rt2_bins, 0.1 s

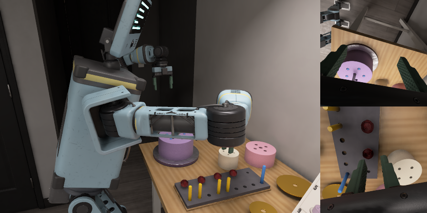R 476 -258 1012, 0 0 -100, -17 99 0, 26. L 406 284 1156, 0 -15 -99, 100 0 0, 90. Base. Camera -67 -913 1478, 33 88 -33, 93 -36 -1

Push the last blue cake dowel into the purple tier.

0 141 115 128 128 128 127 195 128 128 128 128 128 128 46 128 128 128
